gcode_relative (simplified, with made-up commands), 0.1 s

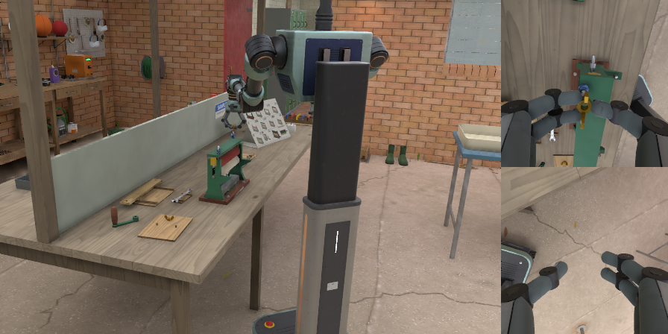R 636 -321 319, 13 -22 -97, 47 -84 26, 42, tips 0 -30 145, 12 29 146, -12 28 146. L 621 155 280, 0 2 -100, -59 -81 -2, 9, tips 0 15 129, 12 -11 130, -12 -10 130. Base. Camera -1497 851 800, 89 -33 -31, -34 -94 3

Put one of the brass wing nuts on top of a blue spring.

T1 G91 G1 X0.0 Y0.0 Z0.0 A0.0 B0.0 C0.0 S42.2
T2 G91 G1 X0.3 Y1.1 Z-2.4 A0.2 B0.2 C0.7 S0.0
